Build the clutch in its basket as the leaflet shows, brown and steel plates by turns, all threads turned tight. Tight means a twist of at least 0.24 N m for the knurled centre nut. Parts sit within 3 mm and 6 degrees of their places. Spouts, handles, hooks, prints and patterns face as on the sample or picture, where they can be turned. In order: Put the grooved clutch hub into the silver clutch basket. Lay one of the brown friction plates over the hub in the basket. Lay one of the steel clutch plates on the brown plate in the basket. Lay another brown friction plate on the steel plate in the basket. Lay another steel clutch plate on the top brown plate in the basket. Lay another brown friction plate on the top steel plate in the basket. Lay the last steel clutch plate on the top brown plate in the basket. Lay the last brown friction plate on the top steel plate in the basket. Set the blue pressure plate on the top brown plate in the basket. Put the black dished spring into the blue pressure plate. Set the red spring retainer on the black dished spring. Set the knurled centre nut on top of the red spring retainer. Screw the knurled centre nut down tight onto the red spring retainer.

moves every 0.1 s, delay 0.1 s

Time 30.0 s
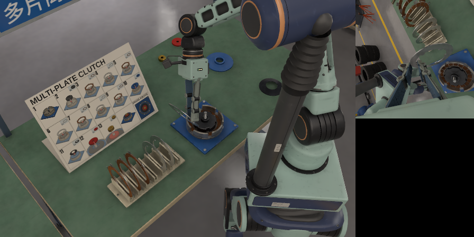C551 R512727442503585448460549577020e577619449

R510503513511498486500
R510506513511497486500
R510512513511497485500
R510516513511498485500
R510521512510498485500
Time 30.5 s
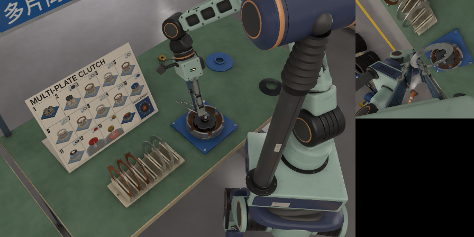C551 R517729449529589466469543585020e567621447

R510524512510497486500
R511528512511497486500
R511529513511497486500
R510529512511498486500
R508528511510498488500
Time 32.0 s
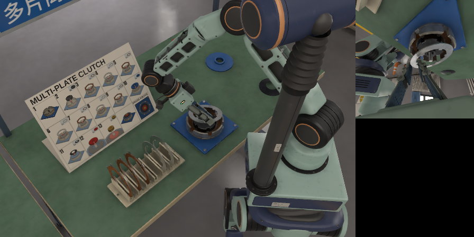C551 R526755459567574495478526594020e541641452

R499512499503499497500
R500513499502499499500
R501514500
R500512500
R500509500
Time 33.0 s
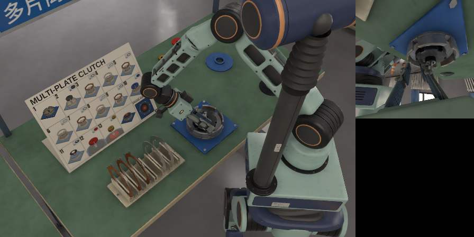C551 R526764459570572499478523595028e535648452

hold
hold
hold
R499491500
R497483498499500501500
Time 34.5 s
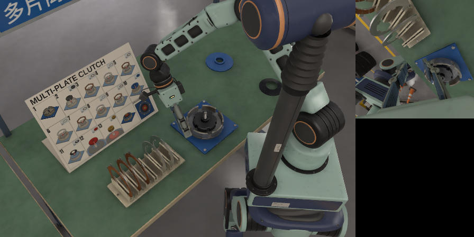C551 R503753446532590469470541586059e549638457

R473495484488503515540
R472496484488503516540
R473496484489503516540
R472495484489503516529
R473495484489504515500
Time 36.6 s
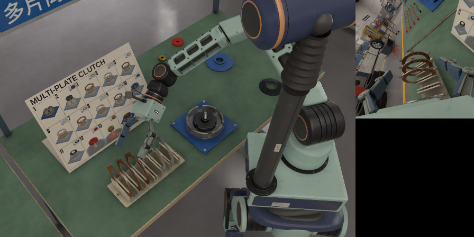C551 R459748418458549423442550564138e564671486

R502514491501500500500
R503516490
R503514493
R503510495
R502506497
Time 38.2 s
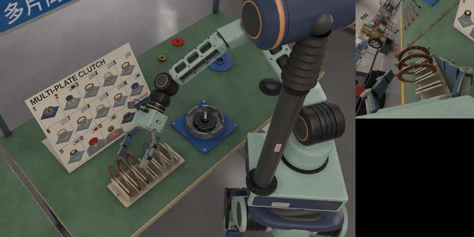C551 R461756414458550424442549565133e562675487

R500479500
R501467500
R500459500
R500457500499500500500
R501456500
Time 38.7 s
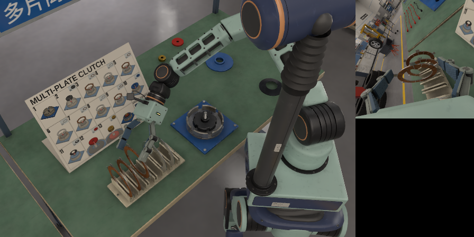C551 R461743414458550425442549565133e565665485

R504458504501501497500
R508461510503502494500
R514470515505503490500
R518479520507503486500
R520486523508504484500
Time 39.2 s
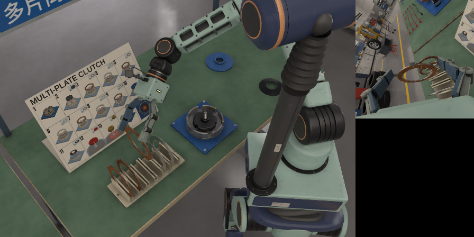C551 R464722418460557428449551569133e572645476

R521490524509504484500
R522494524509504484500
R521497524508504484500
R521501524508504483500
R522504525509504483500
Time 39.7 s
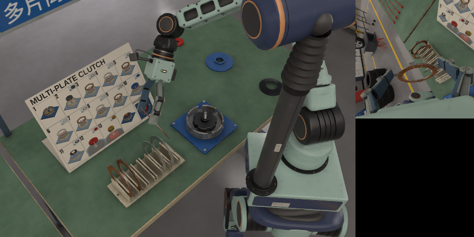C551 R476716430474576441470552580133e574628461

R522507524509504483500
R521510525509504484500
R521514525509504484500
R522517524509504484500
R522521524509505483500
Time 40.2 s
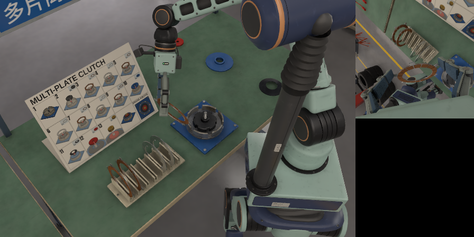C551 R488720443495589455492544589133e570625454

R522524524509505483500
R522528524509504484500
R522532524509504484500
R521535524509504484500
R521538524509504484500
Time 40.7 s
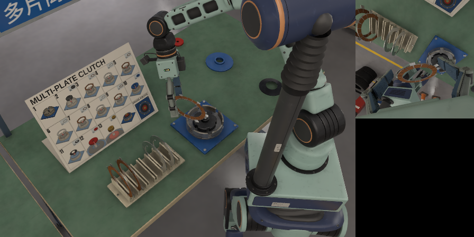C551 R500734456520593469512529595133e561629456

R522539523509504484500
R522539523509504484500
R521539522508504485500
R518537520508504487500
R513530514506503491500
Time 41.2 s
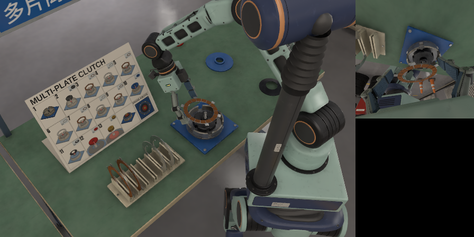C551 R512755469545587480526509596133e547643460

R508522508504501494500
R504512505
R502507502501500499500
hold
hold
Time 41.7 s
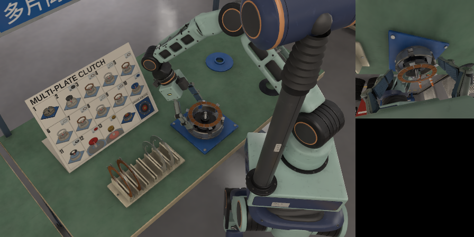C551 R516766474554583484529500596133e542651462

hold
R500508500
R500515500501500500500
R500517500
R500515499
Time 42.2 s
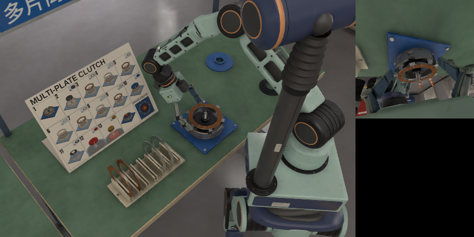C551 R516769474554583484529499596133e540653463

R500514499
R500512500
R500509500
R500506500500500500510
hold
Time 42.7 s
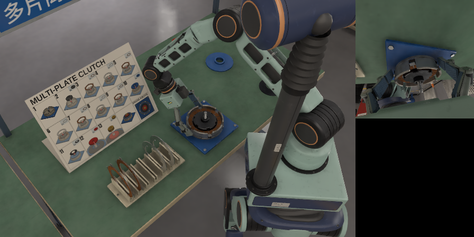C551 R516776473554583485529499596133e538657464

hold
hold
hold
hold
R497491501
R494481502
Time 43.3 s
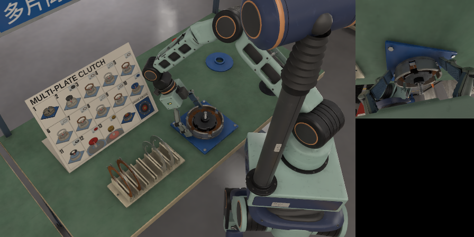C551 R516777473554583485529499596138e538658464

R492473500499499502500
R491470498498499504500
R492472493496498507500
R493478488493496511500
R494481485491495514500
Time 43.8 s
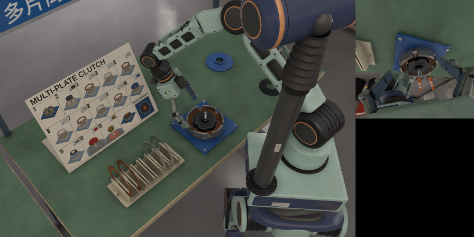C551 R512762472547587483526505596138e543649462

R494482485491495515460
R494483484491495515460
R494485484491495515460
R495487484491495515460
R495487484490495515460
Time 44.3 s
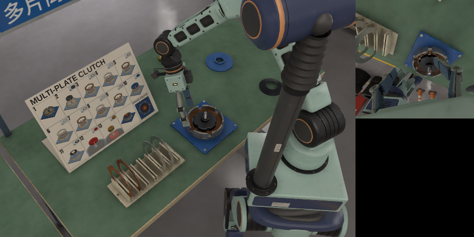C551 R508753463524593472512526596108e557637462

R495488484490495515460
R495491484491495515460
R495493483491495515460
R495494483490495515500
R495496484490495515500
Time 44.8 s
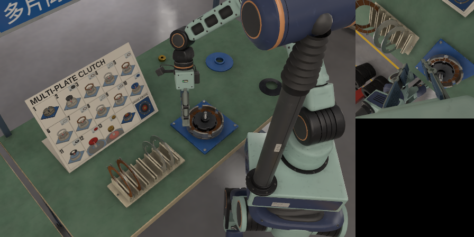C551 R506748454501591458492542590035e571632464

R495498484491495515500
R496499484491494515500
R496501484491494515500
R495502484491495515500
R495503483490495515500
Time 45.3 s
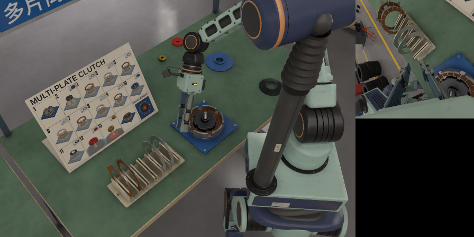C551 R503748445482580443470551581031e583637473

R495504484491495516500
R495505483491495516500e521538526
R494506482491495514500
R494506482492496513500
R495506484494497510500
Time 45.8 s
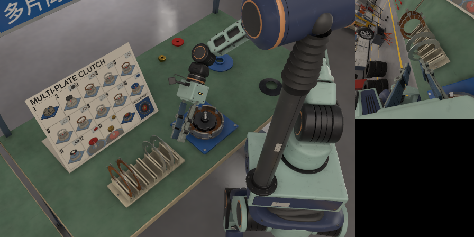C551 R500751436469563429448552568031e593655486

R496506487496498507500
R497505492
R498503495499499501500
hold
hold
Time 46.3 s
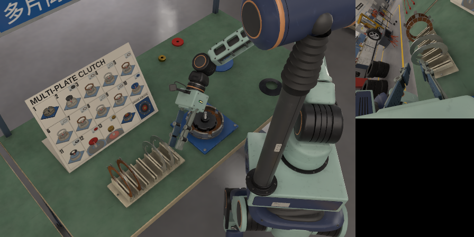C551 R498753431466556424441550563031e595665490

hold
R498505494501501500500
R497509489
R496509488501501500500
R496507490
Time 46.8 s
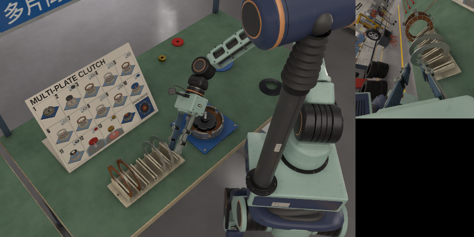C551 R497756428465556425442550564031e594666490

R497505493
R498503496
hold
hold
R500500500500500500478
hold
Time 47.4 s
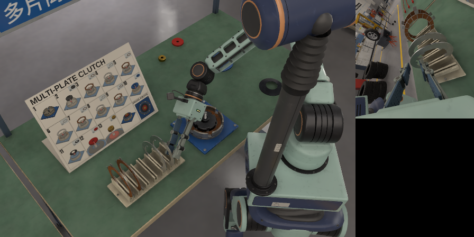C551 R496757425465557426442549565031e591667491

hold
hold
hold
hold
hold
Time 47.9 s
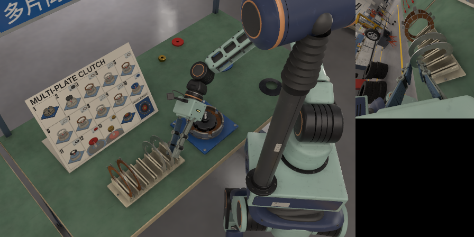C551 R496757425465557426442549565020e591667491

hold
R500490500
R500479500
R502469501501500499500
R504465503502499497500
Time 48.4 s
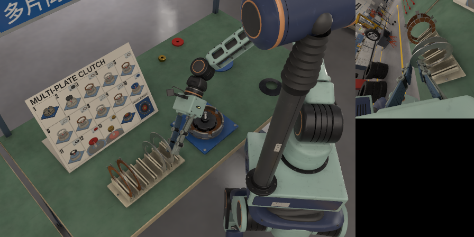C551 R496752425465557426442549565020e592664490

R507467508506499493500
R510472511509498489500
R512476513510498486500
R513479514510498485500
R513481515511498485500
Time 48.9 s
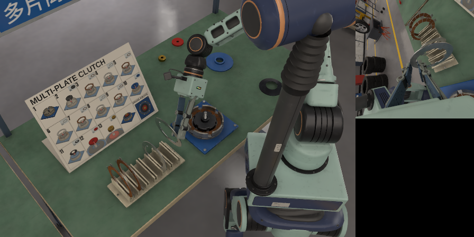C551 R501735431478572434450550571020e591641477

R513483515512498485500
R513486515512498485500
R513489515511498485500
R513495516511498485500
R513499516511498485500
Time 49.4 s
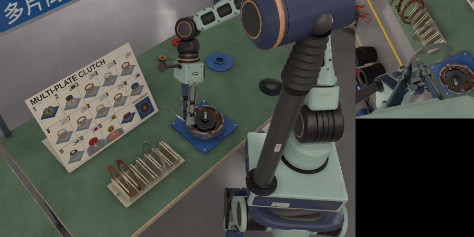C551 R508727439503587451462546580020e584626461

R513504515512498485500
R514508515512497485500
R514512515512497486500
R513517515512498486500
R513522515512498485500
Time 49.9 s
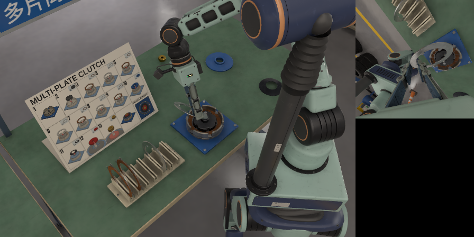C551 R516731447529591471470538588020e572625456

R513525515511498485500
R514527515511498486500
R514529515512498486500
R513530515512498486500
R511530513511498487500
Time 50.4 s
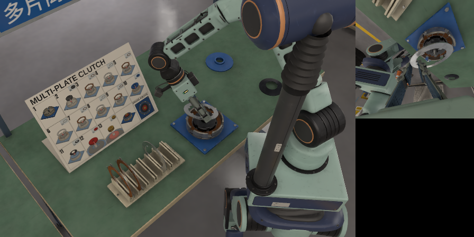C551 R523746455555583490477526594020e556634458

R509525510508499491500
R505520506505499494500
R503513503503499497500
R501507501
R500502500
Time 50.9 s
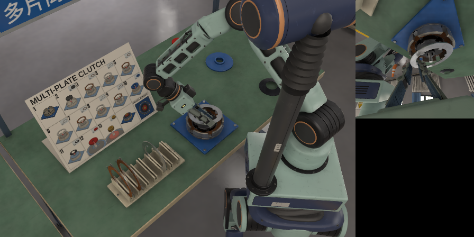C551 R526757459566575500478519596020e544644459

hold
R500500500
hold
R500501500
R500505499502500499500
R499511499504500499500
R499514499
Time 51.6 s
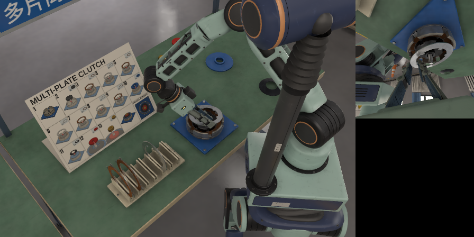C551 R527759459566575501478518596020e544645459

R500513499
R500510500
R500506500500500500510
R500503500500500500508
hold
